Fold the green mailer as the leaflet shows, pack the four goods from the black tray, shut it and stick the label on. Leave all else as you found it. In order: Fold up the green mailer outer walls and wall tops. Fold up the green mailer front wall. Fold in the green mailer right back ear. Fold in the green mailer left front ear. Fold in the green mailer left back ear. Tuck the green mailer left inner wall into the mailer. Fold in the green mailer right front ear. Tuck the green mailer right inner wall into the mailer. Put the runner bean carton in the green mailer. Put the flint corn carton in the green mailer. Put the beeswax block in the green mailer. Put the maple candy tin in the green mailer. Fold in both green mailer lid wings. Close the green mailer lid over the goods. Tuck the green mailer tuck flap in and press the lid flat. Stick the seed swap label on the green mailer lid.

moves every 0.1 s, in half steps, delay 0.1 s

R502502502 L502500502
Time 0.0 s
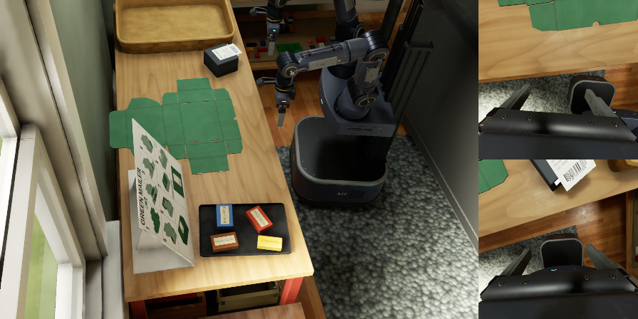C549 R555816684500600500501500600110e620750728 L560818583500600500501500600110e636751603

B501503501
B503511504
B506522509
B510534513
B513543516
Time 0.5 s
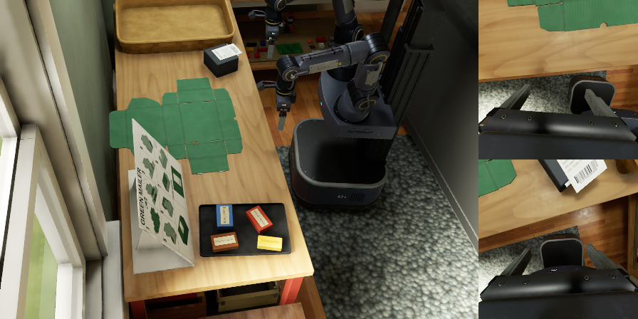C549 R554816676500600500499500600110e618750723 L560818575500600500499500600110e635752598

B514551519
B515557522
B516561524
B518564525
B518563524
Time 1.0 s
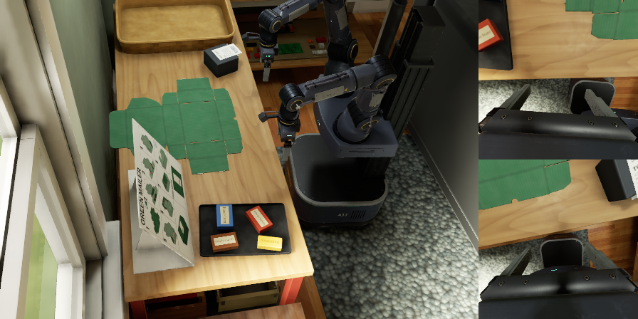C549 R547816637500600500491500600110e608750691 L562818537500600500491500600110e634752568

B517562524
B516558523
B514551520
B513545517
B510536514
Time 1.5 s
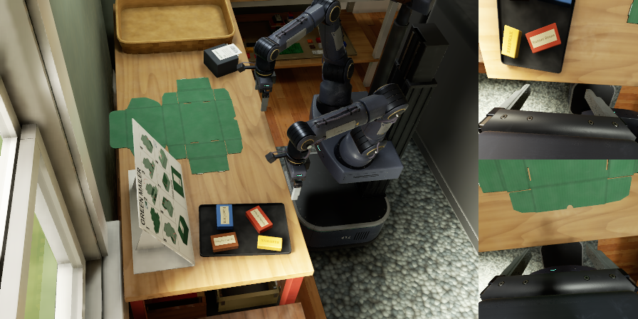C549 R543816596500600500483500599110e599750654 L566818497500600500483500599110e636751533

B507526510
B504515506
hold
hold
hold
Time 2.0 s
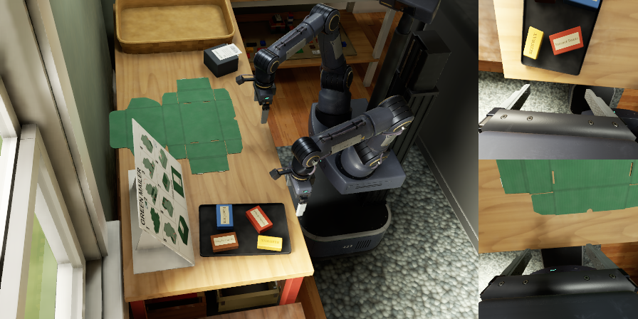C549 R542816583500600500480500598110e596750640 L568818485500600500480500598110e638751520

hold
hold
hold
hold
hold
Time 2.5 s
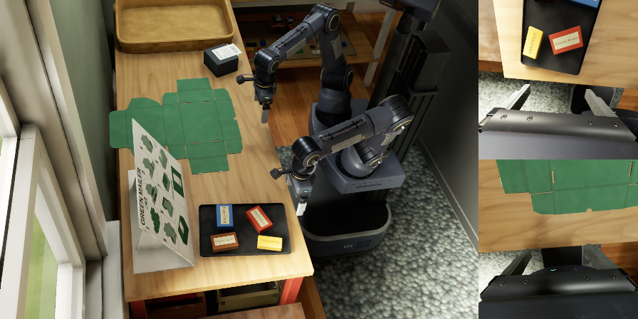C549 R543816583500600500480500598110e597750640 L568818485500600500480500598110e638751520

R463512529499500504460 L464510525499500504460
R424524555498500508460 L426518549498500508460
R408528566498500510460 L411522560498500508460
R410526564498500510500 L413522561498500508500
R410526566498500510460 L413522561498500510460
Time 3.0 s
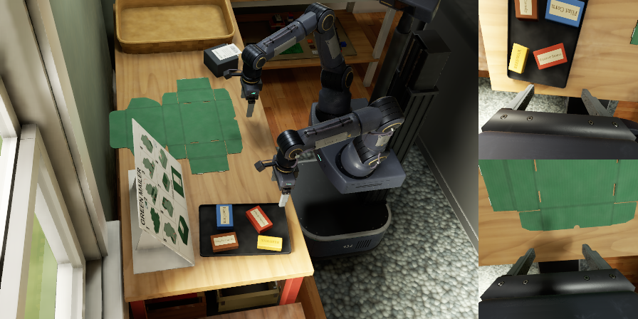C549 R527821594495600499480500598088e592752642 L553822494496600499480500598088e631753520

R410528566498500510460 L411522558498500510460
R410528564498500510460 L411522558498500510460
R411526562498500510460 L414522557498500510460
R410526564497500512463 L413522559498500510463
R413526563498500510500 L414522557498500510500
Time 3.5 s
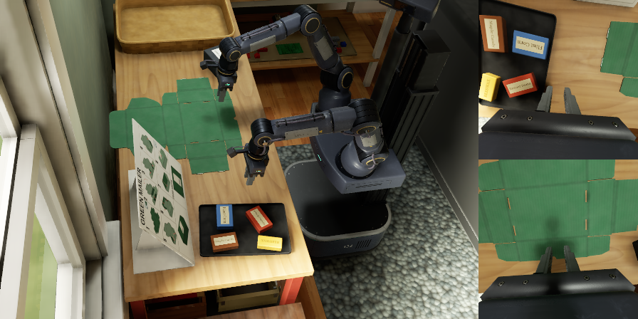C549 R502828612487599497480500598016e582757645 L529828510488599497480500598016e615757521

R413526563498500510500 L414522557498500510500
R410526564498500510500 L414522557500500510500
R411526562498500510500 L416522557500500508500
R413526561497502512500 L414520557498500508500
R413526563499502512500 L414522557498502510500
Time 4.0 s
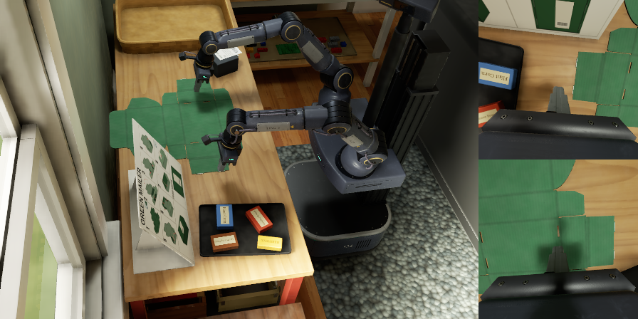C549 R477835629479598495480501598000e568768649 L505834526480598496480500598000e597766527

R412526565500500510500 L414522557498500510500
R415528559498500510500 L414522555498500510500
R423534553498500510500 L413524559498500510500
R452544534 L421526552498500510500
R481552514 L433530543498500508500
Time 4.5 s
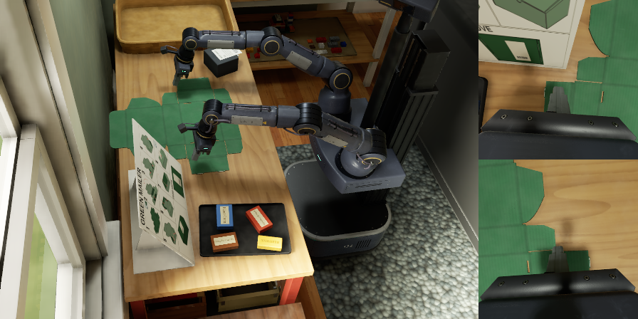C549 R455843645471595494480500598000e552788653 L481840542473596494480500598000e578781540

R497546503 L458542526
R502536500 L483552511
R504516499500500502500 L498544500
L504534499500500502500
R504512499 L504520499
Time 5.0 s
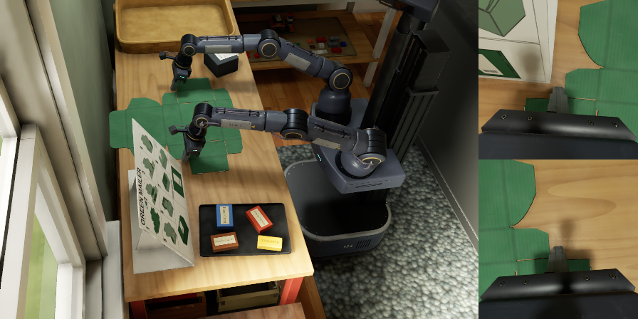C549 R453851646469595494480500598000e550792654 L473850547470595494480500598000e569795547

L502510498
hold
hold
R509508496 L505506503
R514504493 L511502506
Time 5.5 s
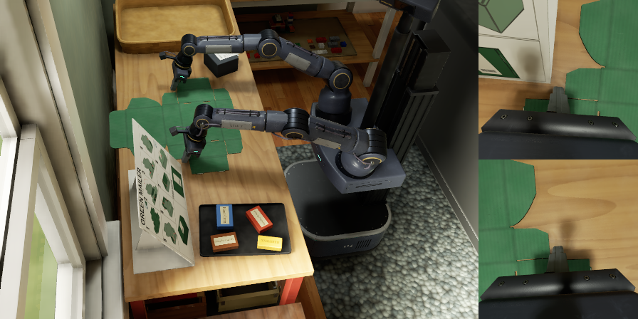C549 R453851646469595494480500598000e550792654 L473851547469595494480500598000e570794546

R523504491 L519502506
R534504487 L528502502
R547502482 L545502491
R561502474 L558502480
R574502469 L572502473
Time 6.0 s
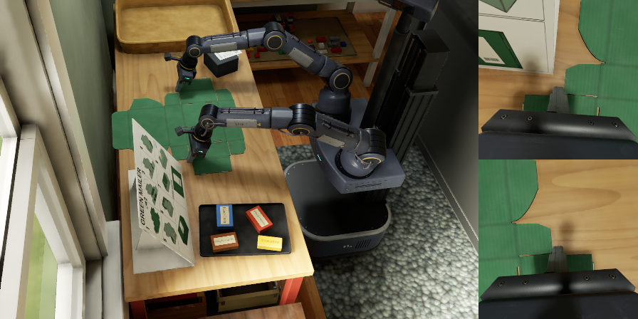C549 R460851643469595494481500598000e555784655 L480851546470595493480500598000e574786543

R583502467 L580502472
R592502465 L589502468
R592502463 L589502466
R588504464 L585502469
R585504465 L582502471
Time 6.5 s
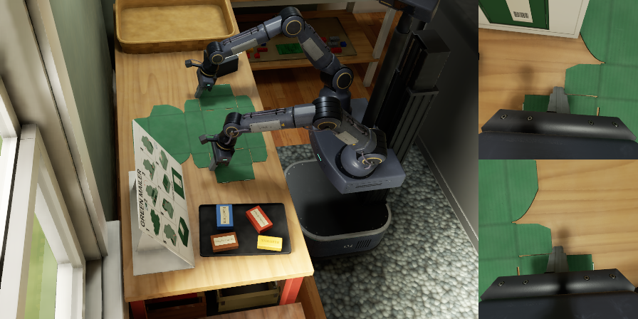C549 R482851635469595494481500598000e569766654 L501851538469595494480500598000e591768534

R574504471 L571502475e553470471
R565504473 L560502476e544478475
R547504480 L542502485
R532504486 L529502490
R516502493 L513502497
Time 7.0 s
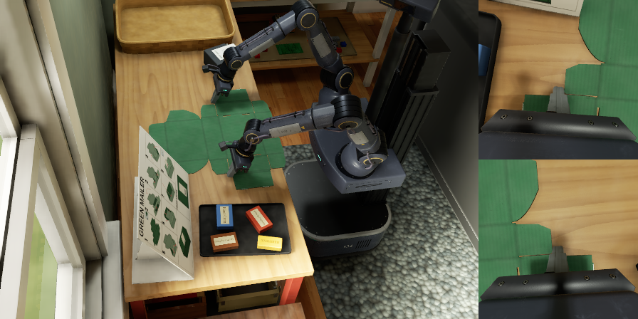C549 R498851629469595494481500598000e581757654 L517851532469595494480500598000e604760528

R507500495 L504500499
R500492498 L498490498
R494478501 L495478495
R495462503 L499462496
R502456502 L507456504500506500540
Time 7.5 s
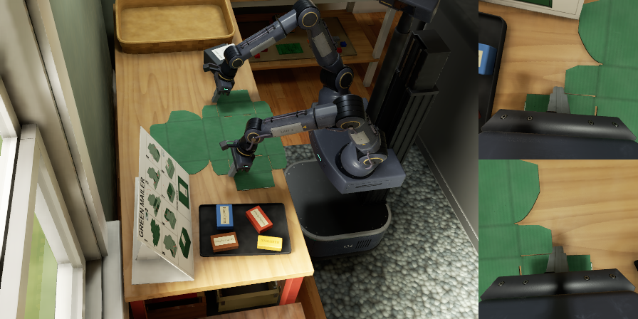C549 R498847629470595494480500598000e582756654 L517847531470595494480500598000e606759527

R504470501 L530470533495530497540
R502490500 L552492561490554492540
L564500573488566489540
R502502500 L564502571488566491540
L566502574488568491540
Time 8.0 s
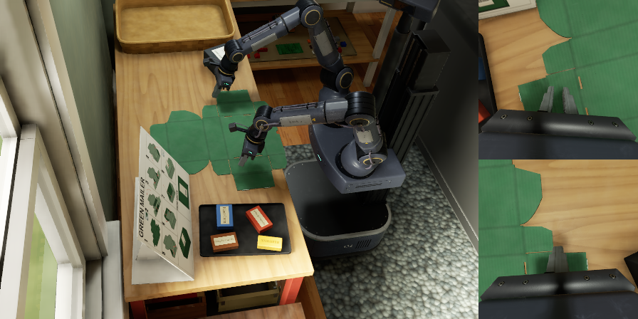C549 R498842629470595494480500598000e584755655 L528842543474596498521507598024e613756527

R507502495500500498540 L564502571488568489540
R530502466502500490540 L566502574486568489534
R555502434504500482540 L566502572486568489500
R569502417504500480540 L566502572488568489500
R569502419505500479540 L563502569490564490500
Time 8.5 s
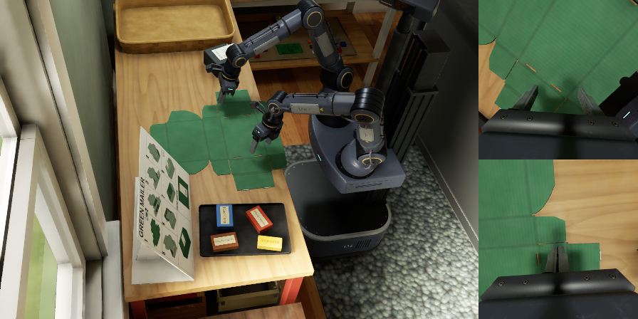C549 R506842619478597496480500598009e585755652 L546842563482598500575514564080e619753528

R569502417505500477540 L559508566490562490500
R567504420505500479540 L551516556490554492500
R561510429504500482540 L537534539493538494500
R552520442501500484533 L524544524497522497500
R530534466500500490500 L510532510498508498500
